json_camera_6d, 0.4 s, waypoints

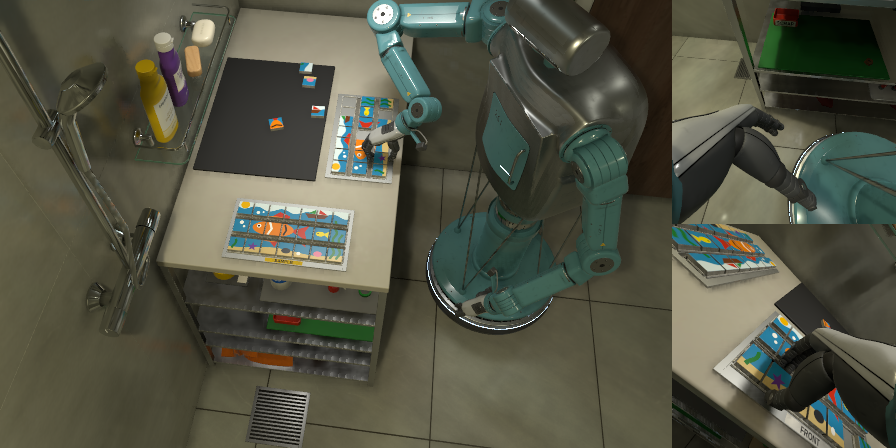R 129 -193 1784, 0 54 84, -99 -10 6, 37, tips 15 19 124, 21 72 126, 4 71 125. L 433 233 1926, 24 -11 96, 81 -52 -26, 96, tips 15 12 123, 21 -106 124, 4 -106 125. Base. Camera 2219, 0 -54 -84
{"right": {"position": [0.129, -0.193, 1.784], "rotation": [-0.121, 0.836, -0.536, -0.993, -0.102, 0.065], "gripper": 0.037, "thumb": [0.015, 0.019, 0.124], "index": [0.021, 0.072, 0.126], "middle": [0.004, 0.071, 0.125]}, "left": {"position": [0.433, 0.233, 1.926], "rotation": [-0.535, -0.844, 0.031, 0.811, -0.524, -0.261], "gripper": 0.096, "thumb": [0.015, 0.012, 0.123], "index": [0.021, -0.106, 0.124], "middle": [0.004, -0.106, 0.125]}, "base": [0.000, 0.000, 0.000]}

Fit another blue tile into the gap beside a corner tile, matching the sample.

{"right": {"position": [0.126, -0.211, 1.767], "rotation": [-0.146, 0.833, -0.534, -0.989, -0.121, 0.082], "gripper": 0.044, "thumb": [0.015, 0.017, 0.124], "index": [0.021, 0.076, 0.126], "middle": [0.004, 0.076, 0.125]}, "left": {"position": [0.432, 0.233, 1.926], "rotation": [-0.535, -0.844, 0.031, 0.811, -0.524, -0.261], "gripper": 0.096, "thumb": [0.015, 0.012, 0.123], "index": [0.021, -0.106, 0.124], "middle": [0.004, -0.106, 0.125]}, "base": [0.000, 0.000, 0.000]}
